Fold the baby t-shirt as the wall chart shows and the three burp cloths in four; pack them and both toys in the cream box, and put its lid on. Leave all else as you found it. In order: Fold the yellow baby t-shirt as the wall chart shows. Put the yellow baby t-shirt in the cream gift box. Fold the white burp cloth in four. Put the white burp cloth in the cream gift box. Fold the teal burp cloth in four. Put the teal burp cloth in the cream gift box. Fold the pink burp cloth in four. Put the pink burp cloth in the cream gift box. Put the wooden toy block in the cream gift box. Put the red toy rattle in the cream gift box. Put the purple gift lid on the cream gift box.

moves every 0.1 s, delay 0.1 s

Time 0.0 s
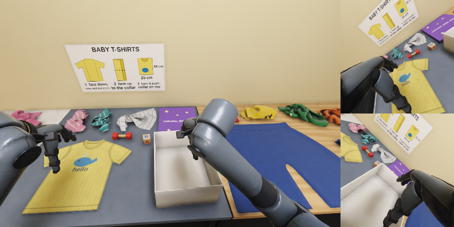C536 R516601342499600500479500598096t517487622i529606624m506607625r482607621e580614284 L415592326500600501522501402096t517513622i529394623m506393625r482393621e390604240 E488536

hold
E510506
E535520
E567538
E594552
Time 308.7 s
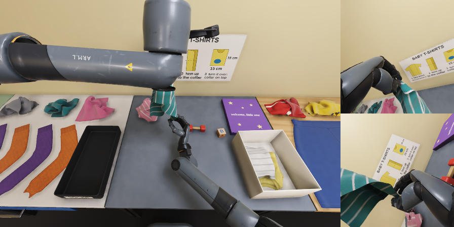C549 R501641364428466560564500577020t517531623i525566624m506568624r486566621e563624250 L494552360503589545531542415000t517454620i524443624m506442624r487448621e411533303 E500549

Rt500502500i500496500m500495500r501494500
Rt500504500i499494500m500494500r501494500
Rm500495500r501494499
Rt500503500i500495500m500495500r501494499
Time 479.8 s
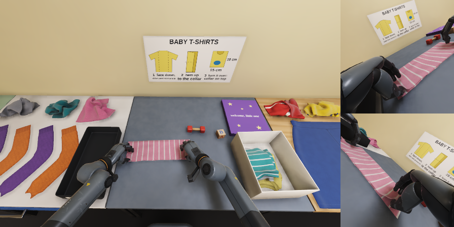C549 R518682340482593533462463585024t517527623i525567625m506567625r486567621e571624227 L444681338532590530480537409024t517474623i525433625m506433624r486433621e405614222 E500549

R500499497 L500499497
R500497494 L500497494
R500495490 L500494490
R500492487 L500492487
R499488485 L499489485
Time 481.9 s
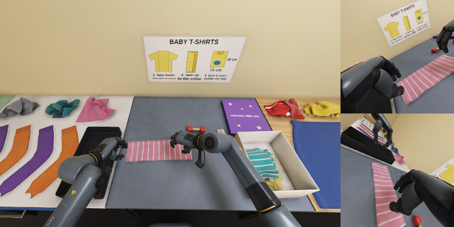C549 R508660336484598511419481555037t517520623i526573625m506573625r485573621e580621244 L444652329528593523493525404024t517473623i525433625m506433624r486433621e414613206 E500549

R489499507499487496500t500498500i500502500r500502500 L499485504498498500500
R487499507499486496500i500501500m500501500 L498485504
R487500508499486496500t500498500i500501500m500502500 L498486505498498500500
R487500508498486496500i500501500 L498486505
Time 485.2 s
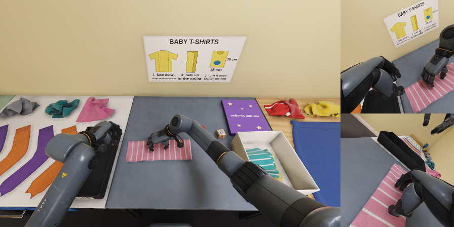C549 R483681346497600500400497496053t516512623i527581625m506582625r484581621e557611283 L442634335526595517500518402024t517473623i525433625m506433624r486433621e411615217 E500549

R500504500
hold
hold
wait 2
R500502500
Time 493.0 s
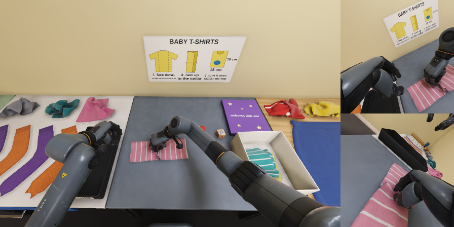C549 R482682346499600500400499496000t517545620i525559624m506562624r487556621e556610283 L442634335526595517500518402024t517473623i525433625m506433624r486433621e411615217 E500549

R500477500500500498500
R499474500t504522489i499483494
R499472500500501499500i499483493m500490495r500499500
R500472500499502500500t504523488m500490495
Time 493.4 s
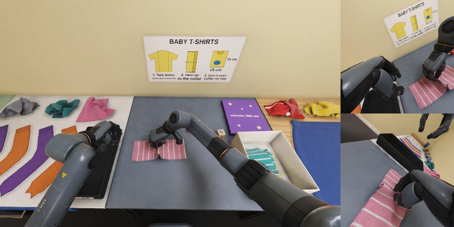C549 R482672346501600500400501496000t517544621i525559624m506560625r487555621e559610284 L442634335526595517500518402024t517473623i525433625m506433624r486433621e411615217 E500549

R500472500499502500500m500489495r500499500
R500472500500502500500
R500472500500503500500
R500473500500503500500
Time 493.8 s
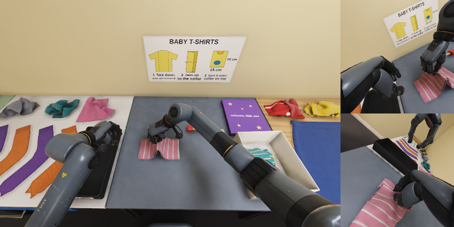C549 R482660346501600500400501500000t517545621i525559624m506560625r487554621e563608285 L442634335526595517500518402024t517473623i525433625m506433624r486433621e411615217 E500549

R499474500500503500500
R500475501500504500500e503498501
R502475501499507500500
R505475501500511500500
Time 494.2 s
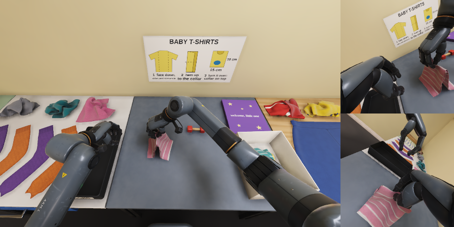C549 R482649346501600500400501506000t517545621i525559624m506560625r487554621e566607286 L442635335526595517500518402024t517473623i525433625m506433624r486433621e411615217 E500549

R510475502500513500500
R514476502500513500500
R517476503500513500500
R519477504500513500500
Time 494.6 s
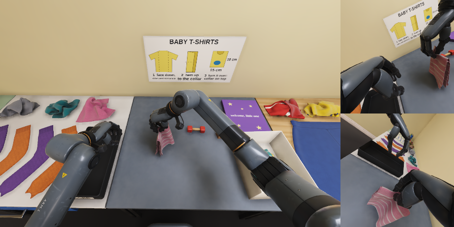C549 R487638347501600500403501525000t517545621i525559624m506560624r487554621e571607285 L442635335526595517500518402024t517473623i525433625m506433624r486433621e411615217 E500549

R521479504500513500500
R522480504500513500500
R522482504500513500500
R523485505500512500500
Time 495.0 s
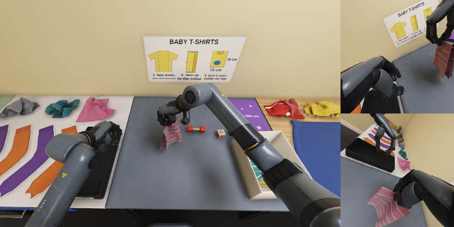C549 R496629349501600500410501543000t517545621i525559624m506560624r487554621e578606283 L442635335526595517500518402024t517473623i525433625m506433624r486433621e411615217 E500549

R522488505500511500500
R521490505500511500500
R522491505500511500500
R523491504500511500500
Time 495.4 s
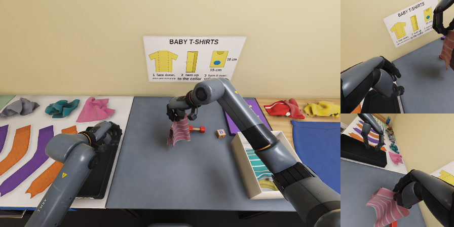C549 R507624351500600500420500560000t517545621i525559624m506560624r487554621e585605280 L442635335526595517500518402024t517473623i525433625m506433624r486433621e411615217 E500549

R524492504500510499500
R525493505500510499500
R526493506500510500500
R526493506500510500500
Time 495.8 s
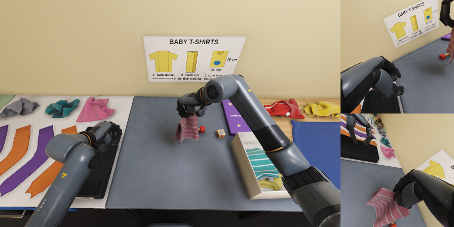C549 R516621353501600500429501570000t517545620i525559624m506560624r487554621e589604278 L442635335526595517500518402024t517473623i525433625m506433624r486433621e411615217 E500549

R526493506500510500500
R527494506500511500500e505502492
R528494506500511499500e499507491
R527495506500510499500e495510491
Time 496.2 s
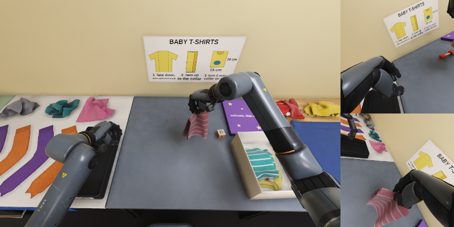C549 R528618356501600499441501581000t517545620i525559624m506560624r487554621e592604274 L442635335526595517500518402024t517473623i525433625m506433624r486433621e411615217 E500549

R527495506500510500500e494509491
R527496506500510500500e494509492
R527496506501510499500e494508494
R527497505500510499500e495507494
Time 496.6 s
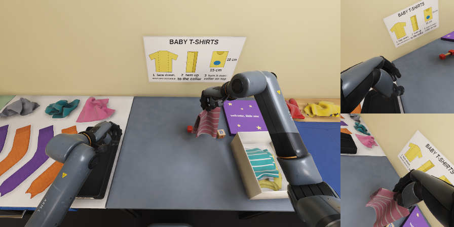C549 R540616359500600499454501589000t517545620i525559624m506560624r487554621e590608271 L442635335526595517500518402024t517473623i525433625m506433624r486433621e411615217 E500549

R526497506500509500500e498503496
R526498506500508500500e503500497
R526498506500507499500e506498497
R527497505500506499500
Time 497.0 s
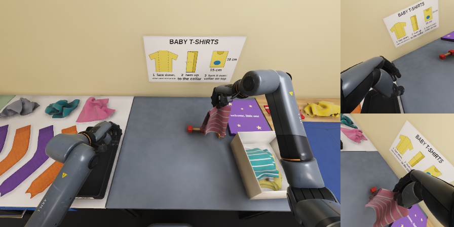C549 R551615361501600499466501594000t516545620i525559624m506560624r487554621e590609269 L442635335526595517500518402024t517473623i525433625m506433624r486433621e411615217 E500549

R526497506500505500500
R526497506500505500500
R526497506501506500500
R526497506501506499500
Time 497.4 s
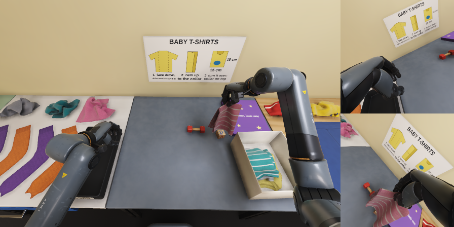C549 R564614364501600500474500597000t516545620i525559624m506560624r487554621e593607268 L442635335526595517500518402024t517473623i525433625m506433624r486433621e411615216 E500549

R526498505500506499500
R527498505500506500500
R527498506500505500500
R526498506500505500500
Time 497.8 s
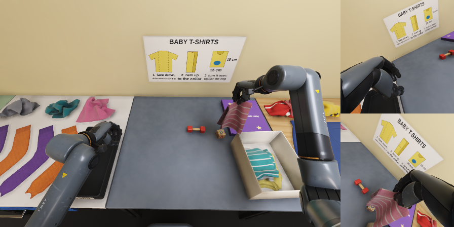C549 R574613366501600500482501598000t516545620i525559624m506560624r487554621e595606267 L442635335526595517500518402024t517473623i525433625m506433624r486433621e411615217 E500549

R526498506500506500500
R526499505500506500500
R524499505501505499500
R520499504501504499500
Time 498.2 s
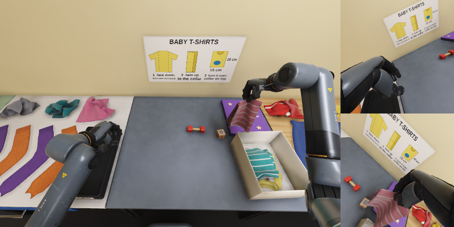C549 R585613369501600499490501599000t516545620i525559624m506560624r487554621e597604268 L442635335526595517500518402024t517473623i525433625m506433624r486433621e411615216 E500549

R515499503500503500500
R511500502500503500500
hold
hold
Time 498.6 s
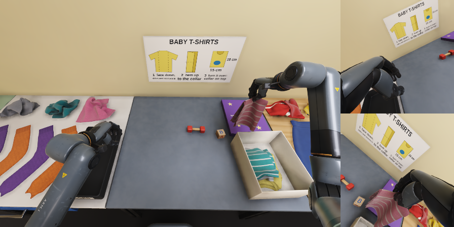C549 R592613370501600500495500600000t516545620i525558624m506560624r487554621e599603268 L442635335526595517500518402024t517473623i525433625m506433624r486433621e411615216 E500549

hold
hold
R500500500
hold
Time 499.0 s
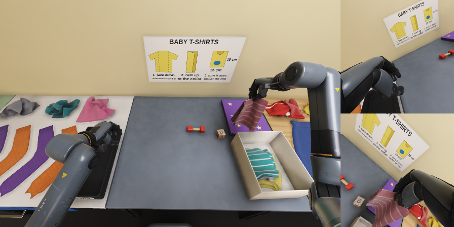C549 R592613370501600500495500600000t516545620i525558624m506560624r487554621e599603268 L442635335526595517500518402024t517473623i525433625m506433624r486433621e411615217 E500549

hold
hold
hold
hold
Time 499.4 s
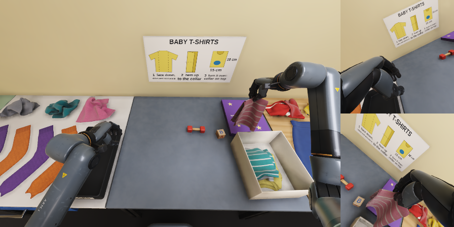C549 R592613370501600500495500600000t516545620i525558624m506560624r487554621e599603268 L442635335526595517500518402024t517473623i525433625m506433624r486433621e411615217 E500549

hold
hold
hold
hold
